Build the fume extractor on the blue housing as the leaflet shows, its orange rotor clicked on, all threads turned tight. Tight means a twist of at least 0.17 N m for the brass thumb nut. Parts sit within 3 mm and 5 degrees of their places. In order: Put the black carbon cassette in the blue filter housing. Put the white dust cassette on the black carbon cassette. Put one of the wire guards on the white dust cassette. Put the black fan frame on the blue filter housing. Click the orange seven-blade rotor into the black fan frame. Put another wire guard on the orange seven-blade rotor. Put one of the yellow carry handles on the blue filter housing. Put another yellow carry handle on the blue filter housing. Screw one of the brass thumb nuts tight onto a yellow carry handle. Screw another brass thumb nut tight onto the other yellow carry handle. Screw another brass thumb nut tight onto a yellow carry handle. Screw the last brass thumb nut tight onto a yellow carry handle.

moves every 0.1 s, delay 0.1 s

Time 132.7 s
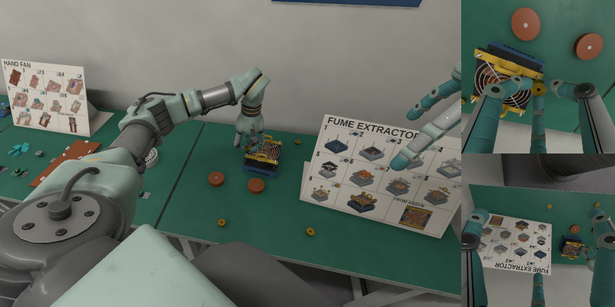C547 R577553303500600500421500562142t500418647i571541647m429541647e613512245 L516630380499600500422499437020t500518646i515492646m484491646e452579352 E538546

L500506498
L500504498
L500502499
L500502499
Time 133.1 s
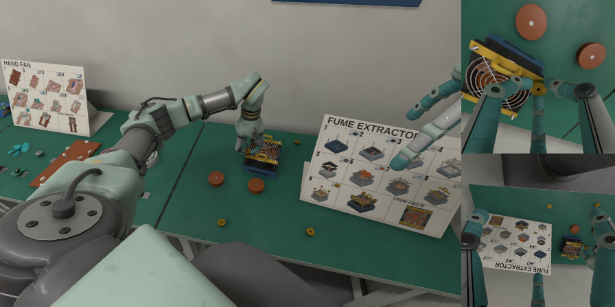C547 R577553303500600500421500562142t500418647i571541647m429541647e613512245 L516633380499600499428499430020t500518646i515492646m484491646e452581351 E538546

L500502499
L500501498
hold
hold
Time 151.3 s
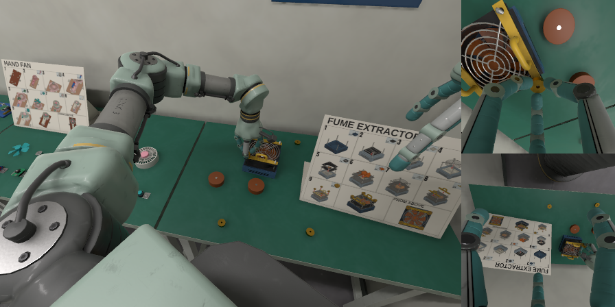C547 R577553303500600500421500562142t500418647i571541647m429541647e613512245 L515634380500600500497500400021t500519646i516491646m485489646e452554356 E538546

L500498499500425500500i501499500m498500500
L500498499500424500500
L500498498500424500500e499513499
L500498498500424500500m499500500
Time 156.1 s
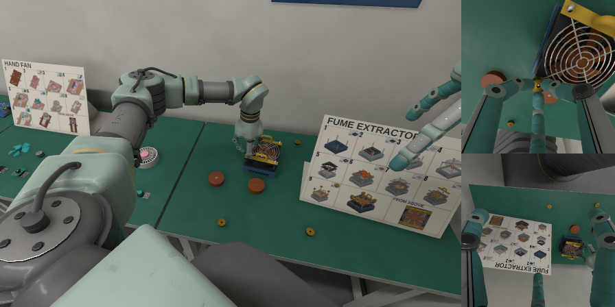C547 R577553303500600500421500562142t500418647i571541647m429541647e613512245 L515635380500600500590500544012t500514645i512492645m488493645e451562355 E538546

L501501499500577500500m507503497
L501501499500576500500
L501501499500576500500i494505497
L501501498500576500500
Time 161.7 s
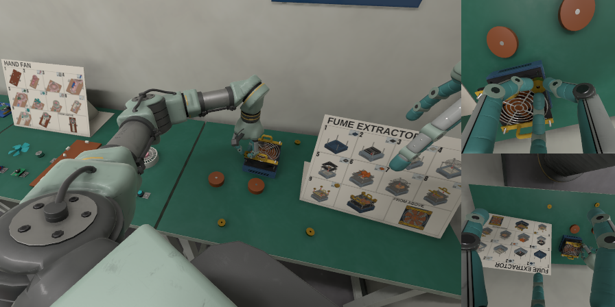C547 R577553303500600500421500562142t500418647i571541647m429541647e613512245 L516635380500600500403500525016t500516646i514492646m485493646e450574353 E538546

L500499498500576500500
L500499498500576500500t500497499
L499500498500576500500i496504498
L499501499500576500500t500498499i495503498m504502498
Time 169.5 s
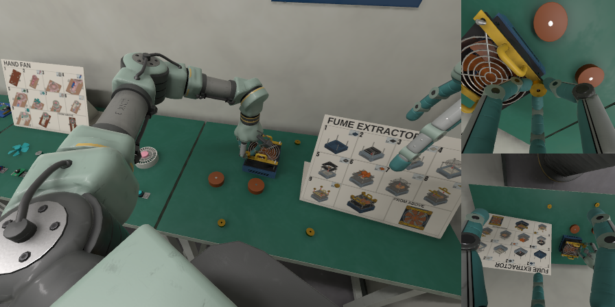C547 R577553303500600500421500562142t500418647i571541647m429541647e613512245 L515637380500600500459500409018t500517646i513490646m486491646e453554356 E538546

hold
L500497498t500492497i492509495m510504496
L500496498t500499500i499500500m501500500
L500493498t500501500i501499500m499499500
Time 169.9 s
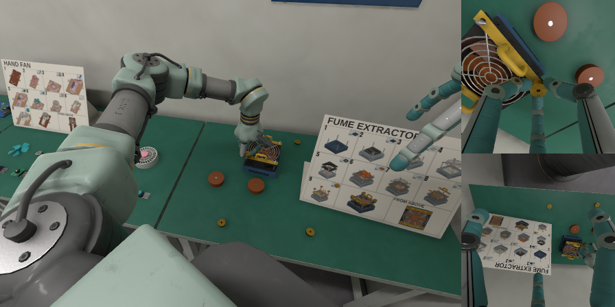C547 R577553303500600500421500562142t500418647i571541647m429541647e613512245 L515637380500600499459500409019t500518647i513489646m485491647e453554356 E538546

L499489498t500503500i503499500m498498500
L500483498501499500500t500504499i504500499m498498499
L501475496501497500500t500506499i506499499m495498499
L506470490500490500500i506499500m495498500
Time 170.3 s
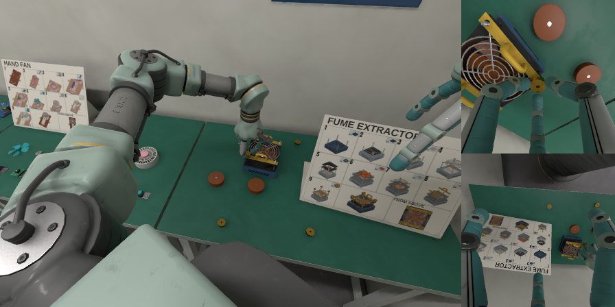C547 R577553303500600500421500562142t500418647i571541647m429541647e613512245 L516632379500600500459500409026t500522646i517488646m483488646e452551356 E538546

L513468481500479500500t500503500
L521472471500465500500
L527480461500453500500m499500500
L532489455500445500500
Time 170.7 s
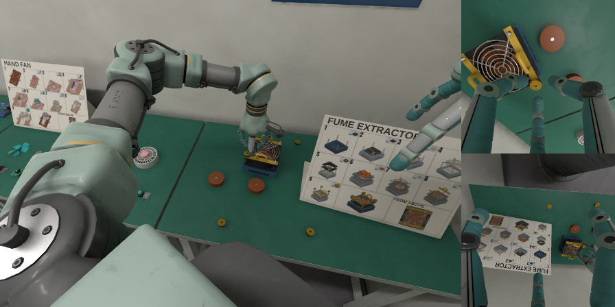C547 R577553303500600500421500562142t500418647i571541647m429541647e613512245 L520624373500600500485500401033t500525646i521487646m479487646e453548356 E538546

L534497451500440500500
L536503450500438500500
Re499501502 L536508449500437500500e535524499
L536512449500437500500
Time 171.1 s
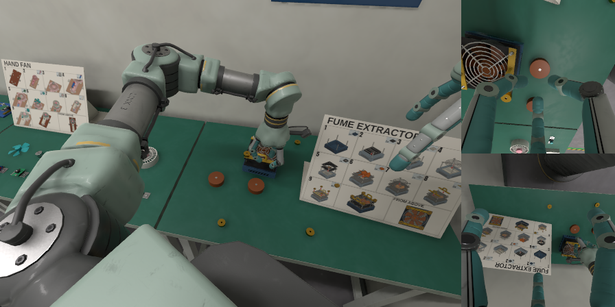C547 R577553303500600500421500562142t500418647i571541647m429541647e613512245 L533624356500600500559500419034t500525646i521487646m479487646e464551356 E538546

L535515449500436499500
L535517449500436499500
L535519449500436499500
L536521449500437500500
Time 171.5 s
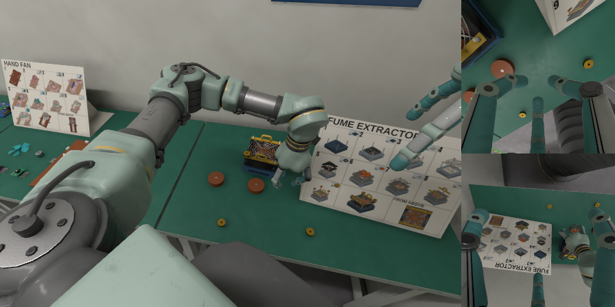C547 R577553303500600500421500562142t500418647i571541647m429541647e613512245 L545630339500600500598500479034t500525646i521487646m479487646e477562354 E538546

L536523449500437500500
L534524452500440500500
L530524456500446499500
L524522465500456499500
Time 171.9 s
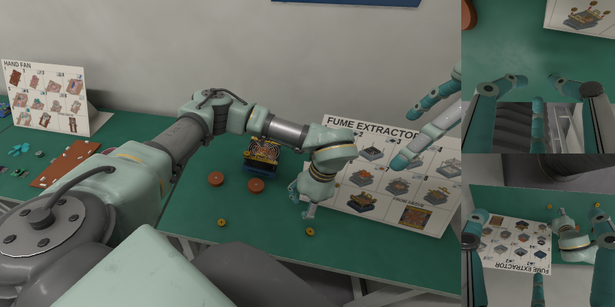C547 R577553303500600500421500562142t500418647i571541647m429541647e612512245 L557638323499600500588501547034t500525646i521487646m479487646e492574348 E538546

L517519475500468499500
L509514484500481500500
L504508492500491500500
hold
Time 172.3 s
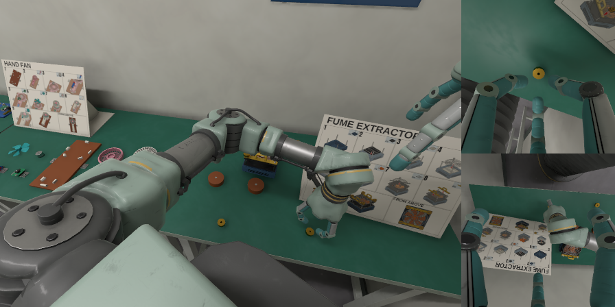C547 R577553303500600500421500562142t500418647i571541647m429541647e612512245 L561644316500600500571500570034t500525646i521487646m479487646e497581344 E538546

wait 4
L499498500
L498498501
hold
hold
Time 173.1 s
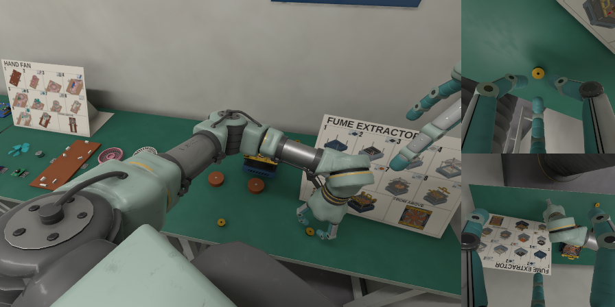C547 R577553303500600500421500562142t500418647i571541647m429541647e613512245 L561644316500600500571500571034t500525646i521487646m479487646e497581344 E538546

L499499499
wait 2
L500509499
L500519499
L500527499e499521492
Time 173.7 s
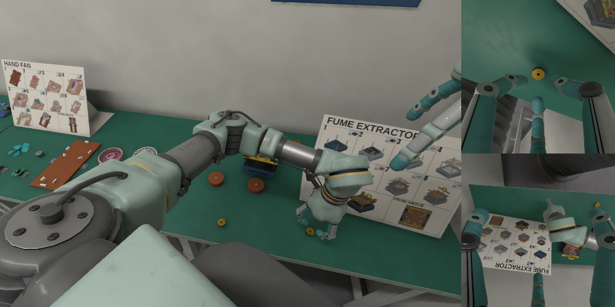C547 R577553303500600500421500562142t500418647i571541647m429541647e613512245 L562647316500600500571500571034t500525646i521487646m479487646e497583343 E538546

L499528499
L499523499
L499516499
hold
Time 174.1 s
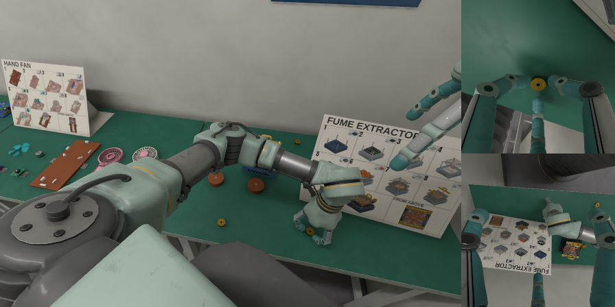C547 R577553303500600500421500562142t500418647i571541647m429541647e613512245 L561655316500600500571501571034t500525646i521487646m479487646e496589341 E538546

hold
L500500499
hold
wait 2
L499500499t500492500i494504500m507504500
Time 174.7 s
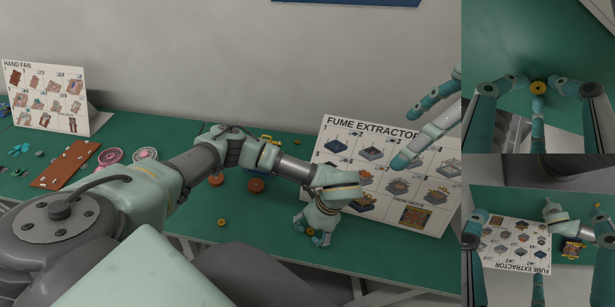C547 R577553303500600500421500562142t500418647i571541647m429541647e613512245 L562656316500600500571500571034t500525646i521487646m479487646e496590340 E538546

Lt500498499i498502499m502501499
L499501499t500495498i494504497m507504497
Lt500496500i496502500m504503500
Lt500497501i498501501m502501501
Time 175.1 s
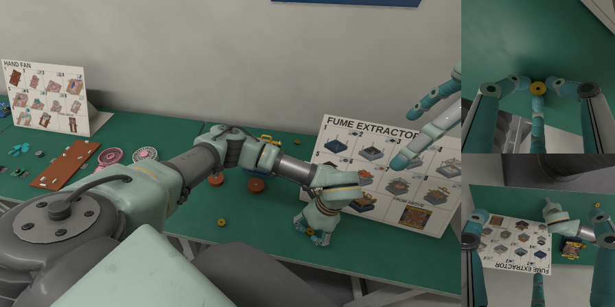C547 R577553303500600500421500562142t500418647i571541647m429541647e613512245 L562657316500600500571500571022t500519645i517490645m484490645e496590340 E538546

L499498499t500501502i504498502m496498502
L499494499t500500499i499501498m502501498
L499489500t500497497i494504496m506504496
L499481500t500490496i488507495m513508495
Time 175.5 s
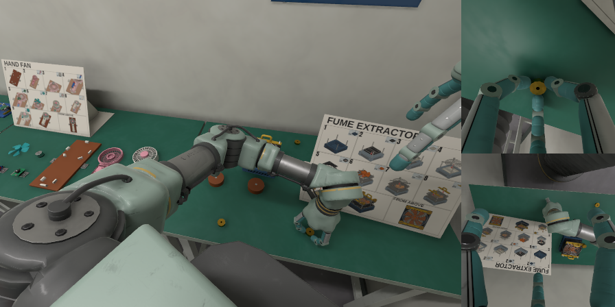C547 R577553303500600500421500562142t500418647i571541647m429541647e613512245 L561656316500600500571500571021t500518646i516491645m485491645e496589341 E538546

L499473501500498500500m510506496
L497467505500493500500t500494499
L494464512500486500500t500504503i505497504m495497504
L488464525500473500500i505497503m496497503
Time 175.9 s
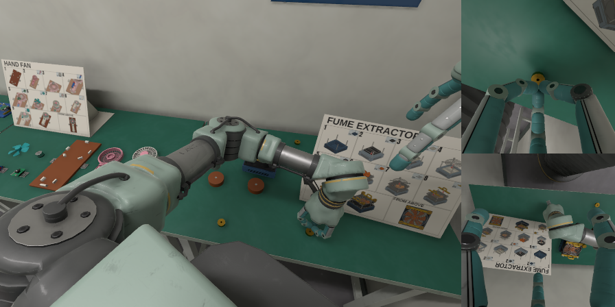C547 R577553303500600500421500562142t500418647i571541647m429541647e612512245 L561646318500600500566500575003t500511644i508495642m493496642e495584343 E538546

L488474525500473500500t500500501i500500501m501500501
L491485518500481500500t500501500i502499501m498499501
Lt500497499i497502499m502502499
Lt500502501i503498502m496498502
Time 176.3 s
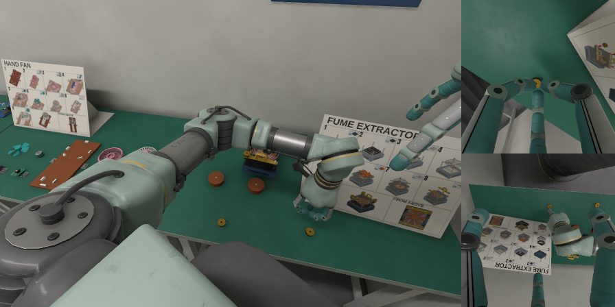C547 R577553303500600500421500562142t500418647i571541647m429541647e613512245 L558640324500600500546500589009t500513645i511494645m490494645e491581346 E538546

Li502499502
hold
hold
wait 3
Lt500504500i503498500m496498500
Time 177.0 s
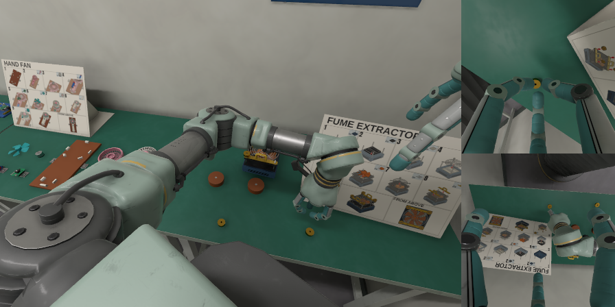C547 R577553303500600500421500562142t500418647i571541647m429541647e613512245 L558640325500600500545500589013t500515646i513493647m487493646e491581346 E538546

Lt500510500i509495500m491495500
hold
hold
hold
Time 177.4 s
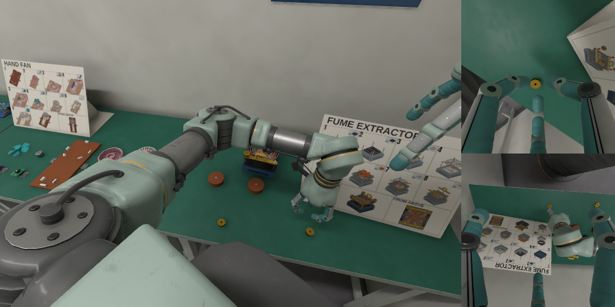C547 R577553303500600500421500562142t500418647i571541647m429541647e613512245 L558640325500600500546500589032t500524646i521488647m480489646e491581346 E538546

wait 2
L500499497500499500500
L501499495500498500500
L503501491500496500500
L504502488500494500500
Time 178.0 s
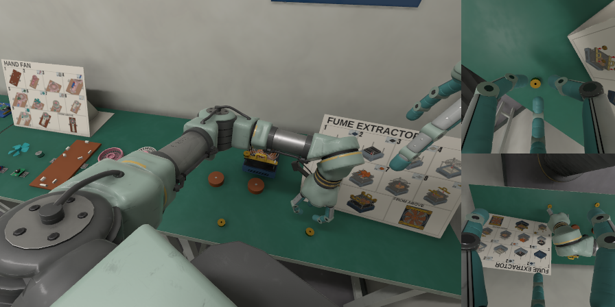C547 R577553303500600500421500562142t500418647i571541647m429541647e613512245 L558640324500600500544500590034t500525646i522488647m479488646e492581346 E538546

L506505483500492499500
L507507480500491499500e511504494
L506509482500492499500e512503494
L504508487500494500500e509503495
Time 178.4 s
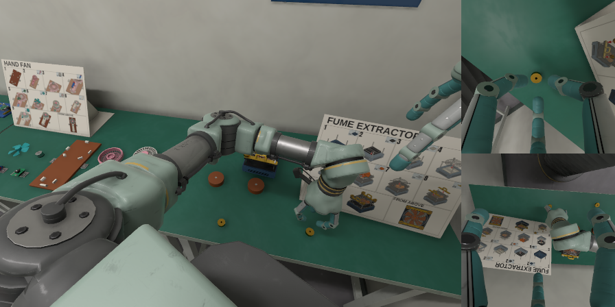C547 R577553303500600500421500562142t500418647i571541647m429541647e613512245 L560642319500600500536500593034t500525646i522488647m479488646e495583344 E538546

L502506493
hold
L500500499
hold
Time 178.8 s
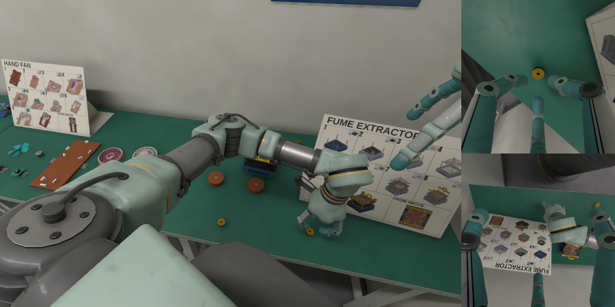C547 R577553303500600500421500562142t500418647i571541647m429541647e612512245 L561644316500600500532500595034t500525646i522488647m479488646e496584343 E538546

hold
hold
L500499499501499500500
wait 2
L499499499500500500500
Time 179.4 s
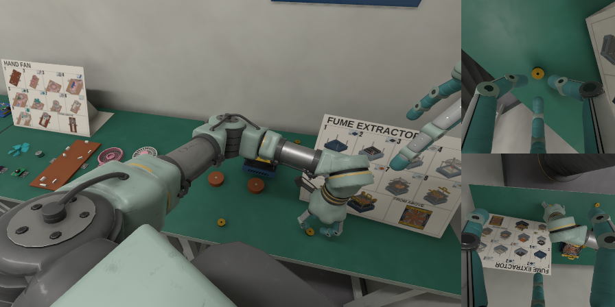C547 R577553303500600500421500562142t500418647i571541647m429541647e612512245 L562644316500600500531500595034t500525646i522488647m479488646e497584343 E538546

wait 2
L499508499
L499518499
L499526499e499512495
L499527499e500509496
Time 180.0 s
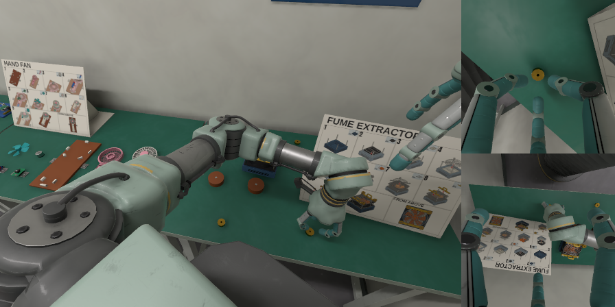C547 R577553303500600500421500562142t500418647i571541647m429541647e613512245 L561648316500600500532500595034t500525646i522488647m479488646e496587342 E538546

L499522499
L499516499
L499508499
hold
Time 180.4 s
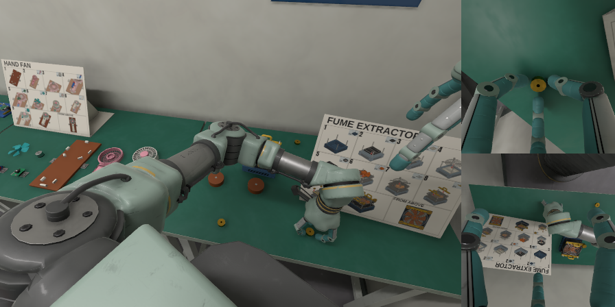C547 R577553303500600500421500562142t500418647i571541647m429541647e612512245 L561655316500600500532500595034t500525646i522488647m479488646e496589341 E538546

hold
hold
L499500499t500492500i495503500m507503500
L499501499t500490500m508505500
Lt500496500m504502500
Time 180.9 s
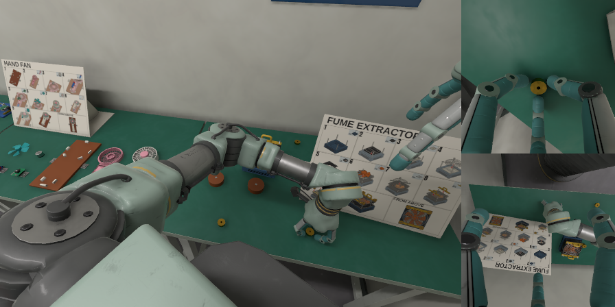C547 R577553303500600500421500562142t500418647i571541647m429541647e612512245 L561656316500600500532500595025t500519647i519489647m483490646e496589341 E538546

Lt500501500i495503500m504502500
Lt500499500i499501500m501501500
L500498500t500495499i495503498m505503498
L500495500t500491497i491505495m509505495
L500489500t500493497i492504496m508505496
